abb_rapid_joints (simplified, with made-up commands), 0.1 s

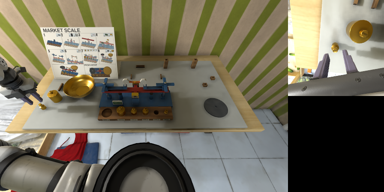R joints -86 93 91 59 86 91 4, 605 547 85, 0 -1 -100, 39 -92 1, 33. Torso joints 651. Base. Head 0 52. Camera 245 0 585, 61 0 -79, 0 -100 0
MoveAbsJ [-86.1,93.4,91.2,59.3,85.9,91.1,3.6], v10, fine, tool0;
g_MoveTo 33.2;
Set_torso [651.0];
Set_base [0.0,0.0,0.0];
Set_head [-0.1,52.1];

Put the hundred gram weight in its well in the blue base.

MoveAbsJ [-86.0,93.3,91.3,59.2,86.2,90.6,3.5], v30, fine, tool0;
Set_head [-0.2,52.1];
